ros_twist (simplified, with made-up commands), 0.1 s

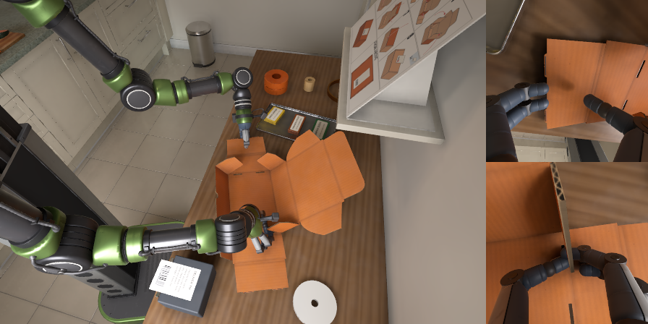R 567 -135 3, 46 -2 -89, -6 -100 -1, 0, tips 0 -4 128, 12 1 129, -12 23 123. L 532 231 19, 0 -19 -98, -1 -98 19, 46, tips 0 31 129, 12 -32 131, -12 -32 131. Base. Camera 489 -457 812, 2 60 -80, 99 -9 -4

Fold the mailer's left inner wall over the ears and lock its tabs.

right_twist: {linear: {x: 0.000, y: 0.000, z: 0.000}, angular: {x: 0.00, y: 0.00, z: 0.00}}
right_gripper: {position: 0.000}
right_thumb: {thumb_x: 0.000, thumb_y: 0.000, thumb_z: 0.000}
right_index: {index_x: 0.000, index_y: 0.000, index_z: 0.000}
right_middle: {middle_x: 0.000, middle_y: 0.000, middle_z: 0.000}
left_twist: {linear: {x: 0.000, y: 0.000, z: 0.000}, angular: {x: 0.00, y: 0.00, z: 0.00}}
left_gripper: {position: 0.043}
left_thumb: {thumb_x: 0.000, thumb_y: 0.000, thumb_z: 0.000}
left_index: {index_x: 0.000, index_y: 0.000, index_z: 0.000}
left_middle: {middle_x: 0.000, middle_y: 0.000, middle_z: 0.000}
cmd_vel: {linear: {x: 0.000, y: 0.000}, angular: {z: 0.00}}
